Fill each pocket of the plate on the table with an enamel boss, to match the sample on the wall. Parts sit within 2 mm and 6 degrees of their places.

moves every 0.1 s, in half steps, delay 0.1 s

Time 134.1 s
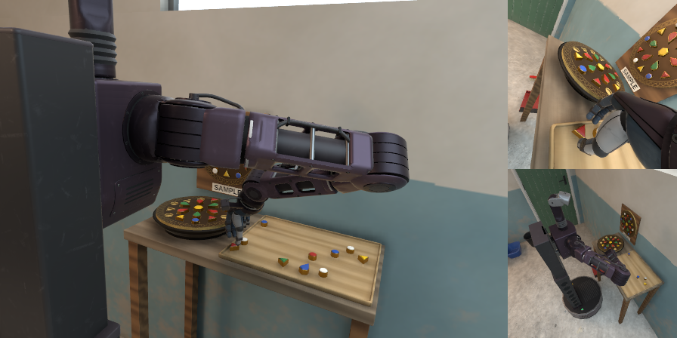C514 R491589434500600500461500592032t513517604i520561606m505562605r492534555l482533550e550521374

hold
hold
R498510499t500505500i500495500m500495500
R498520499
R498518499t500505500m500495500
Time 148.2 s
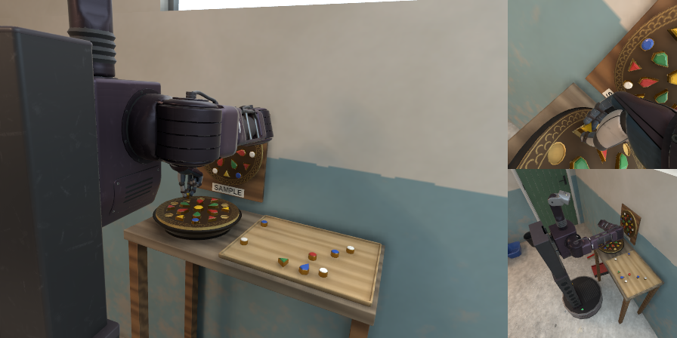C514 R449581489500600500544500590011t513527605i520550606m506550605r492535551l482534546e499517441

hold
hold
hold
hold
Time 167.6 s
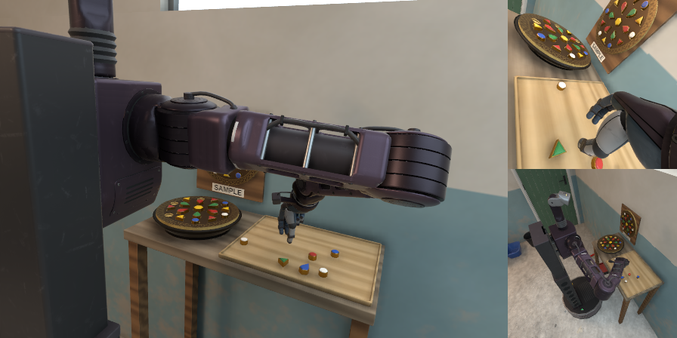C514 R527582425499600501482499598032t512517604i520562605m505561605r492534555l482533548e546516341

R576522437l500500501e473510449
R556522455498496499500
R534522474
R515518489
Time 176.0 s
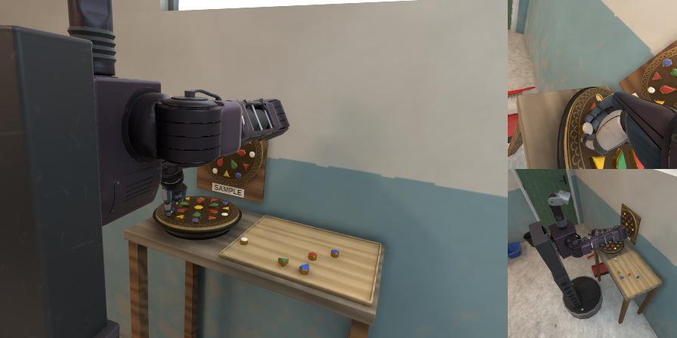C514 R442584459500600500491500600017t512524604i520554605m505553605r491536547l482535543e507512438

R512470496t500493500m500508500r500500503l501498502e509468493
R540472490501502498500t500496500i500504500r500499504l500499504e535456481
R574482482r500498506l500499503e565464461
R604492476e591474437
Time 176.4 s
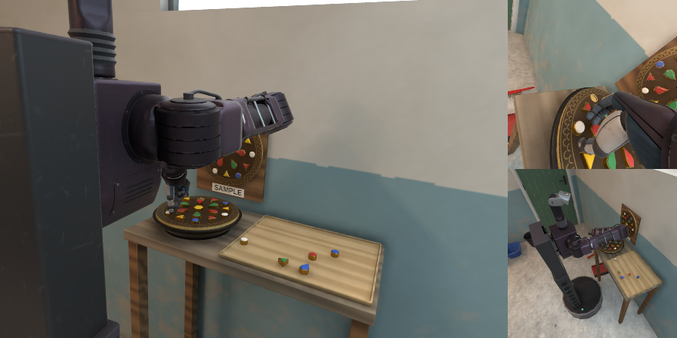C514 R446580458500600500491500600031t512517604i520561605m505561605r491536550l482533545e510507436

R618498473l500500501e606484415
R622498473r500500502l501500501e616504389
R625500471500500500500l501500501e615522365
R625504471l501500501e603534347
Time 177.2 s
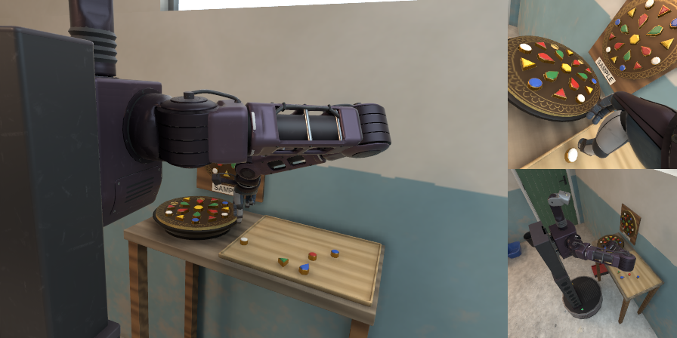C514 R496580447500600500491500600032t512517604i520561605m505561605r491534555l482533548e548510386

R626508474e506512384
R623510475e498510405
R624510473l501500501
R624512473
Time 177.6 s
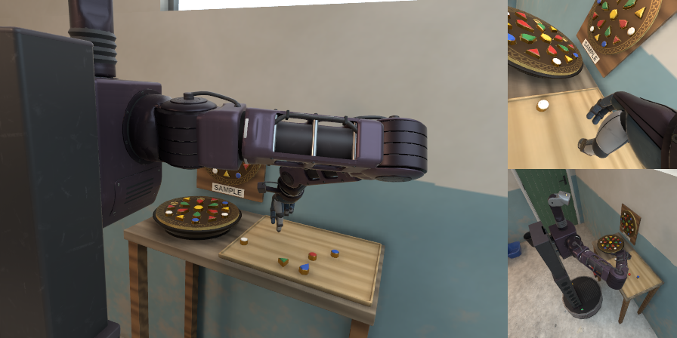C514 R522582441499600500491500600032t512517604i520561605m505561605r491534555l482533549e550513361

R622514474
R612516477
R593518481
R568518486
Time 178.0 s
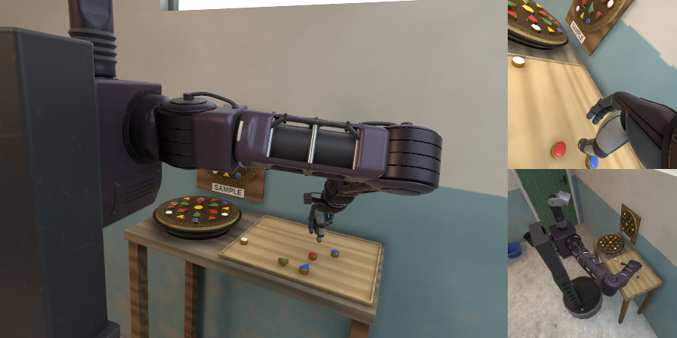C514 R548585436499600500492500600032t512517604i520561605m505561605r491534555l482533550e549514352

R542518491
R520514497
R504512500
hold
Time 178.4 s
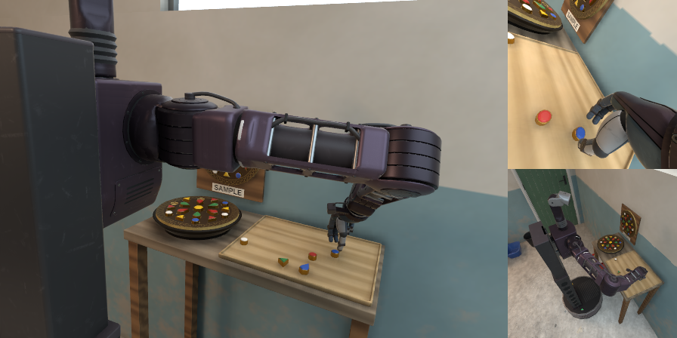C514 R559589434500600500491500600032t512517604i520561605m505561605r491534555l482533550e549515353

R496502500
hold
hold
hold
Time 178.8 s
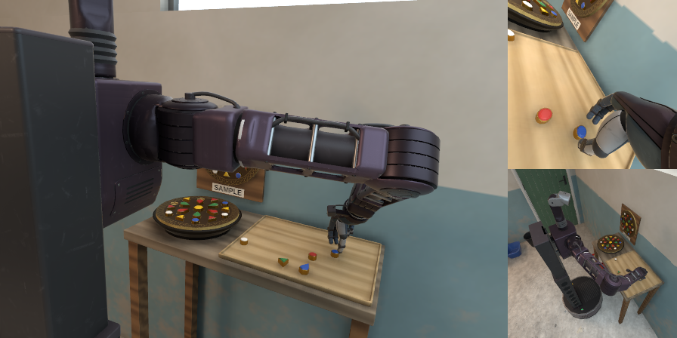C514 R559590434500600500491500600032t512517604i520561605m505561605r491534555l482533550e549515353

hold
R497510501
R498522499t501505500i500498500m500498500l500500499
R498524499t501500500i500501500m500501500l500499500
R498516499t501505500i500498500m500498500l500500499
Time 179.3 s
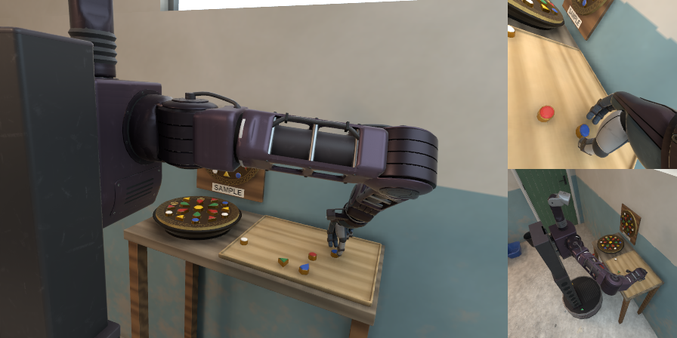C514 R559593434500600500491500600028t513519604i520560605m505561605r491534555l482533550e550515355

Rt500499500i500499500m500499500l500500501
Ri500499500
hold
hold
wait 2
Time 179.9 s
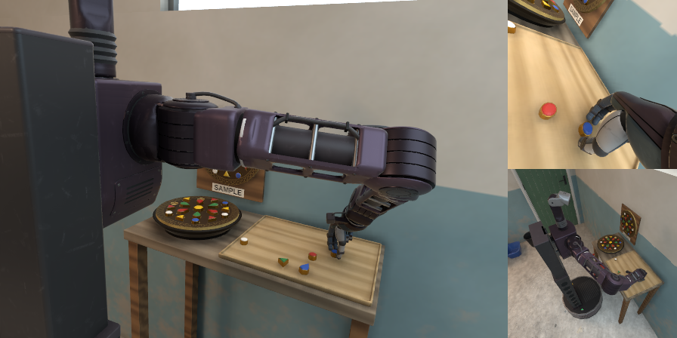C514 R559594433500600500491500600029t513518604i520560605m505560605r491534555l482533550e550516355

hold
R496498500
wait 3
Rt500504500i500496500m500496500
hold
Rt500504500i500496500m500496500
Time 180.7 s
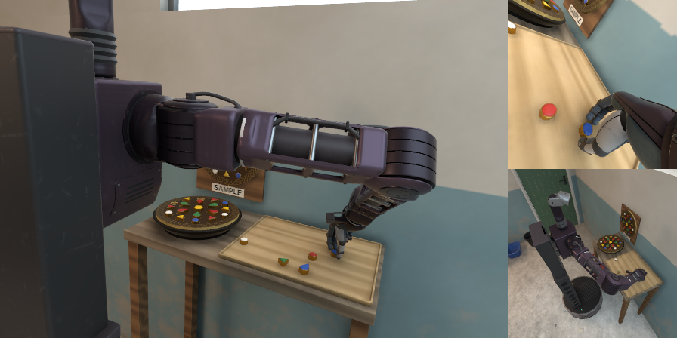C514 R558594433500600500491500600027t513519604i520559605m505559605r491534555l482533550e550516355

Rt500504500i500496500m500496500
Rt500504500i500496500m500496500
Ri500496500
Rt500502500i500499500m501500500
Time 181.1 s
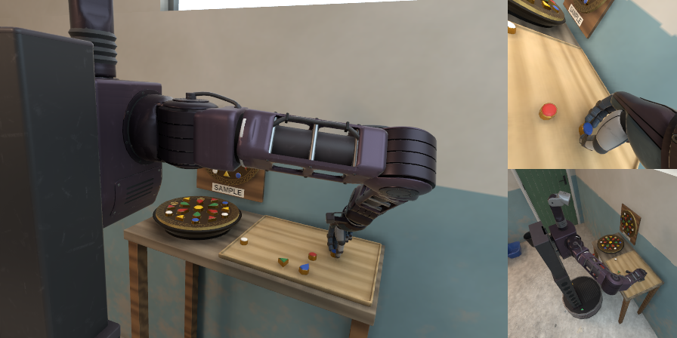C514 R558594433500600500491500600017t513524605i520554605m505553605r491534555l482533550e550516355

Rt500506498i499498499m500499499r500500499l500500498
R498500499t501511496i499496498m500497498r500500497l501500498
Ri499495498m500496498
R498488499t501510497i499493498m500494498l501501498
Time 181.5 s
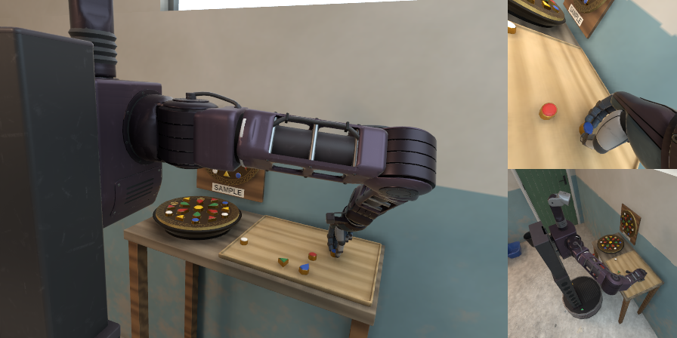C514 R559594433500600500491500600015t513526604i520554605m505553604r491534553l482533549e550516355

R496470500r500500498l501500498
R477460508r500500498
R447462520t501510497r500500498l500500498
R419468533
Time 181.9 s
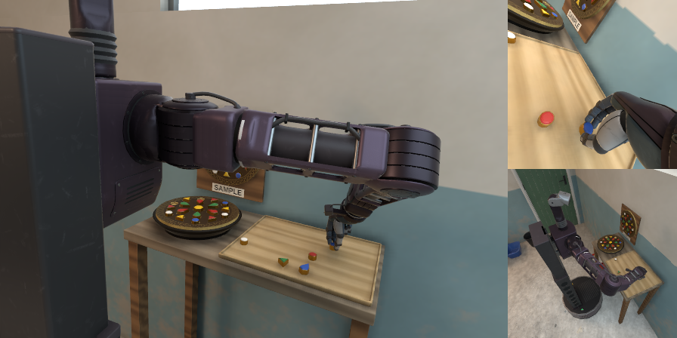C514 R554587435500600500491500600015t513525604i520553605m505552604r492534551l483533546e549515353

R398474542t501511497r500500498l500500498
R385476547t501512497r500500498l500500498
R379480547e508490561
R380482548r500501498l500501499
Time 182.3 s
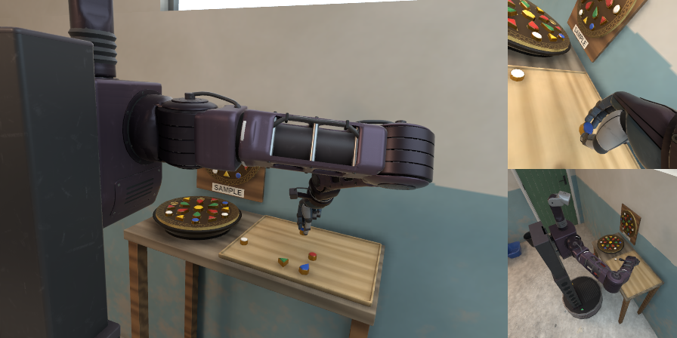C514 R532583444500600500491500600015t513526604i520553605m505552604r492534549l482533544e550514361

R380484548
R380486548
R380486548
R379488547e477500613
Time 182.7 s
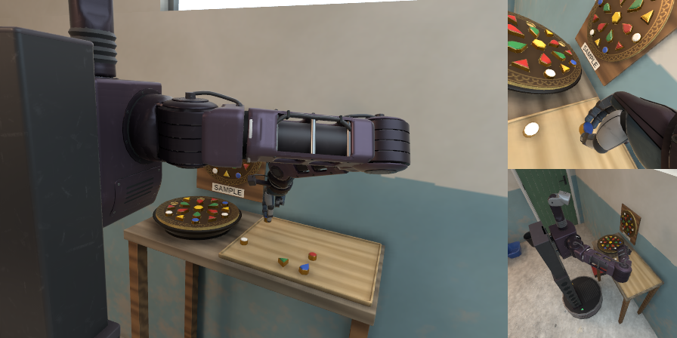C514 R510580453500600500491500600014t513526604i520553605m505552604r492535548l482534544e550513376

R381490546i499493498r500501499l500501499
R380490548
R381492546
R381492546e430510612
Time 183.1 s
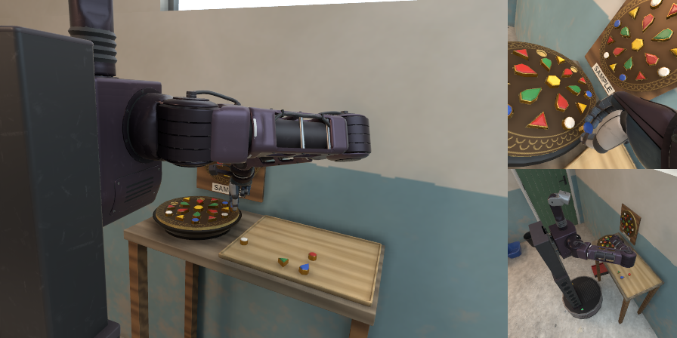C514 R483578464500600500491500600014t513526604i520553605m505552604r492536547l482535543e541515406

R381492546e422504607
R380494548e412508599
R379496545e405508590
R387502542502502501500e404512576
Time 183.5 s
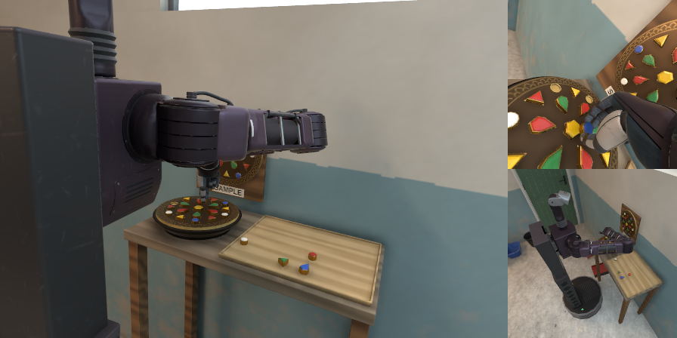C514 R459577474500600500491500600014t513526604i520553605m505552604r492536547l482535543e523517427

R399504538
R420508529
R445512519
R470516512
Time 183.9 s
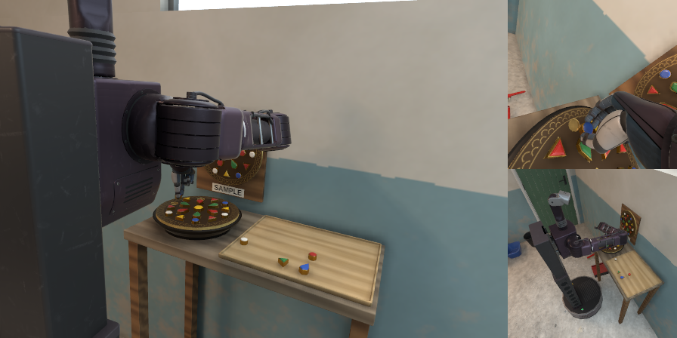C514 R442579481500600500492500600014t513526604i520553605m505552604r492536547l482535543e507520437

R488516504
R496512499
hold
hold
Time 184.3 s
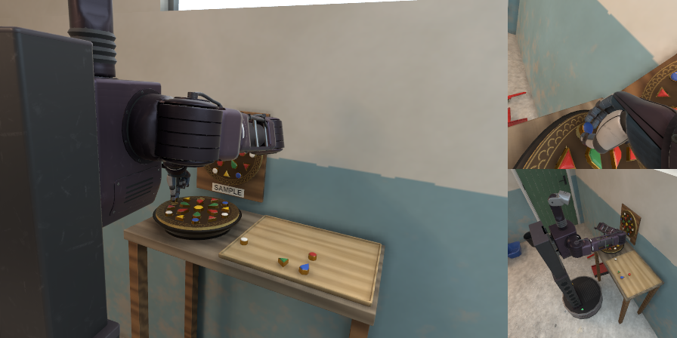C514 R440581482500600500492499600014t513526604i520553605m505552604r492536547l482535543e506522437

R498500499
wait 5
R499500497
hold
hold
hold
R499506497498502499500
R501512498
R498514499
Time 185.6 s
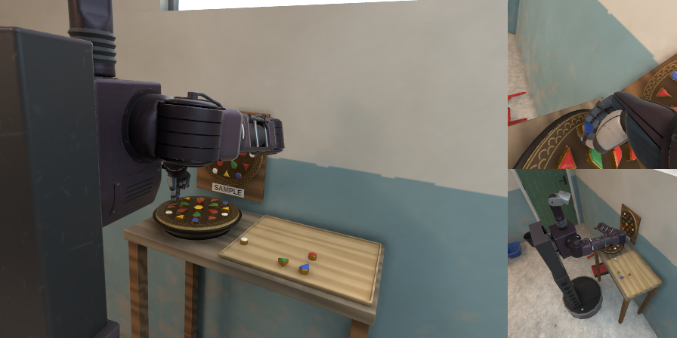C514 R441582481500600500493500600014t513526604i520553605m505552604r492536547l482535543e506523437

R498510499
R498506499
hold
hold
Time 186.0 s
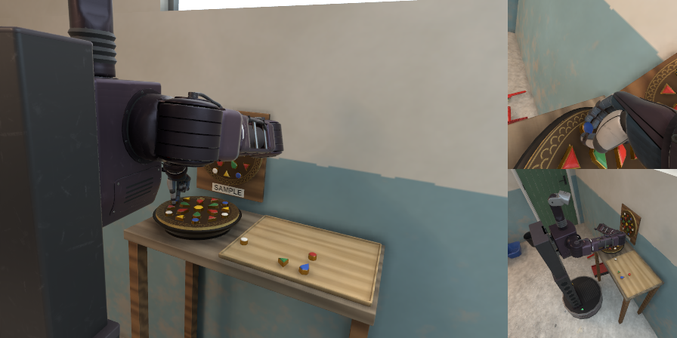C514 R441584482500600500493500600014t513526604i520553605m505552605r492536547l482535543e506524437

R499500497501502498500t501508498i499495499m500496499
Rt500503500i500498500m500499500
R498500499500502500500t500499500i500501500m500501500
R498498499t500497500i500503500m500503500
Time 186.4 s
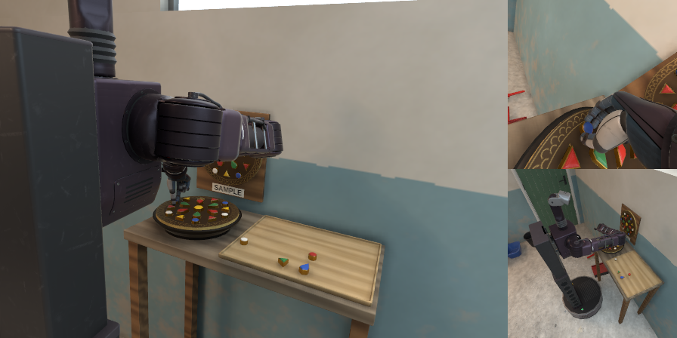C514 R441584482500600500494500600015t513525604i520554605m505553605r492536547l482535543e505524437

R501484498t500495500i500505500m500505500e504480501
R507466494t500493500i500507500m500508500r500500503l500499503e509474499
R528462477500506500500i500505500m500506500r500499503e530464490
R554468461500512500500t500497500r500498506l501498505e544452481
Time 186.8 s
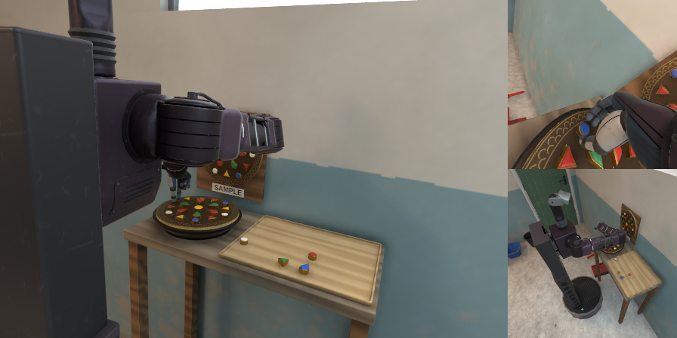C514 R441581481500600500495500600025t513521604i520559605m505558605r492536547l482535543e506521437

R579478445501518498500r500500503l500500503
R592486435500522500500r500500503
R599496429500526500500r500500502l500500501
R600500430498526499500l500500501
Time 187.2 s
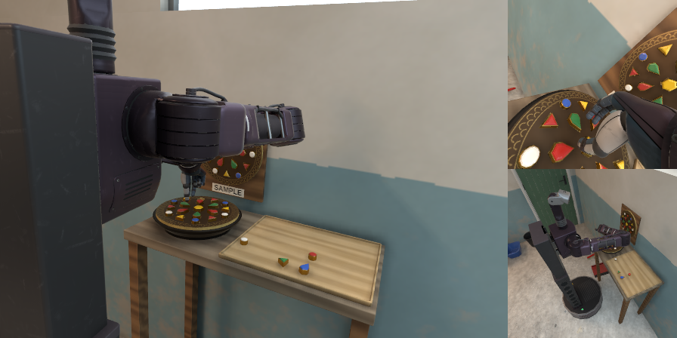C514 R459576469500600501509499600031t513517604i520561605m505561605r492535553l481534548e523515427

R600506432498526499500r500500502
R600512432498526499500l500500501
R600518430498524499500r500500501l501499502
R595524432499524497500
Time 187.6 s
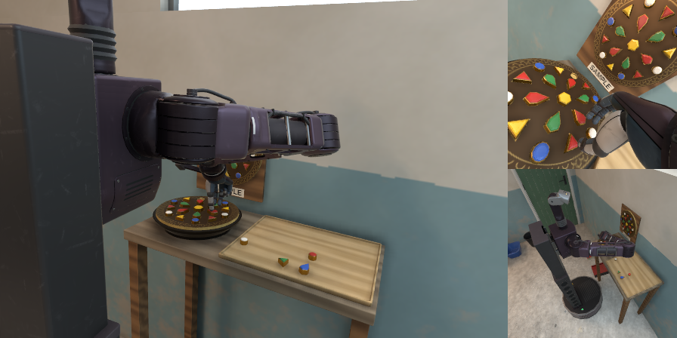C514 R480578455499600500527500596031t513517604i520561605m505561605r492534555l481534549e539517409

R582534440499522497500
R566538453500516500500e522460459
R541538471500510500500e507454492
R522532487498506499500e501486496
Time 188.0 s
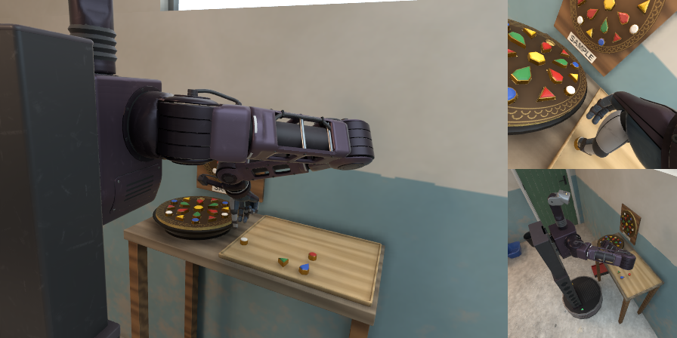C514 R495584444500600501538500592031t513517604i520561605m505561605r492534555l482533550e544515398

R507526494
R503516497
R498506499
hold
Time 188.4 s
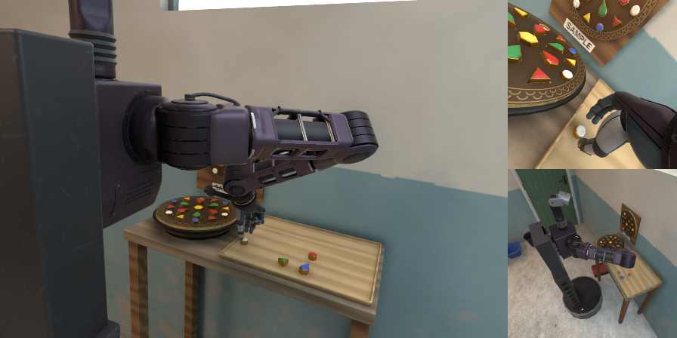C514 R498589442500600500541500591031t513517604i520561605m505561605r492534555l482533550e545514398

R497500501
hold
hold
hold
hold
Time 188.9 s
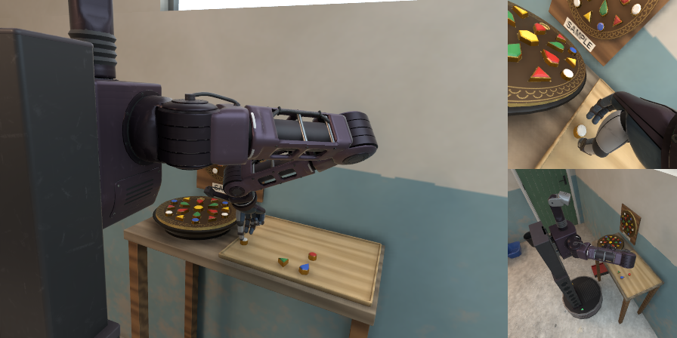C514 R498589442500600500541500591031t513517604i520561605m505561605r492534555l482533550e545514398

R497498501
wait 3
R497512501501502498500
R497524501
R498524499
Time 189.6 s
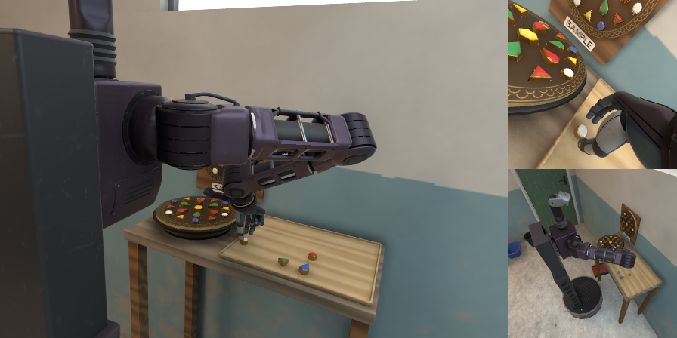C514 R498591443500600500542500591031t513517604i520561605m505561605r492534555l482533550e544515398

R498516499
hold
hold
hold
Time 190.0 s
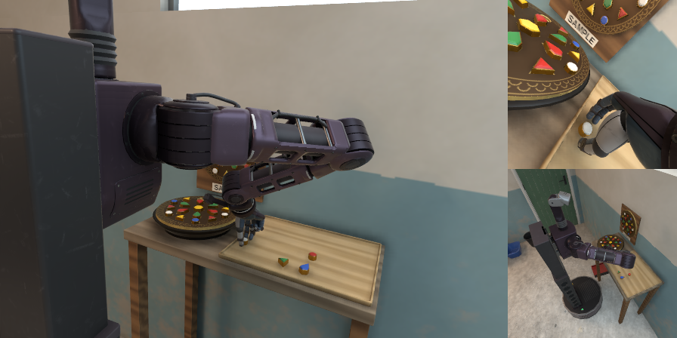C514 R498594443500600500542500591031t513517604i520561605m505561605r492534555l482533550e544518399

Rt500505500i500495500m500490500
hold
Ri500495500m500495500
Rt500504500i500495500m500497500
Rt500504500i500495500
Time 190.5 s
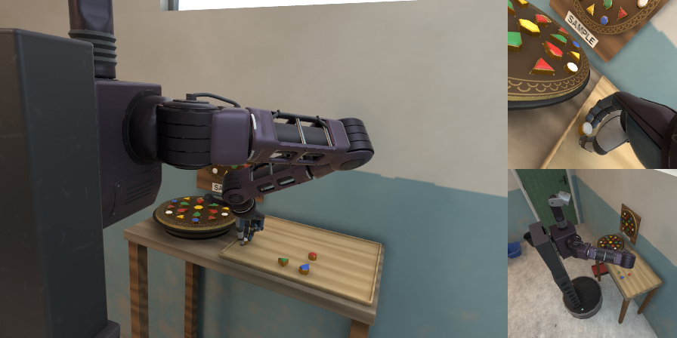C514 R498594443500600500542500591020t513522604i520557605m505553605r492534555l482533550e544518399

Rt500504500
Rt500502499i499498499
Rt501507498i499496498m500497498r500500499l500500499
Rt501512496i499494498m500494497r500500497l500500498
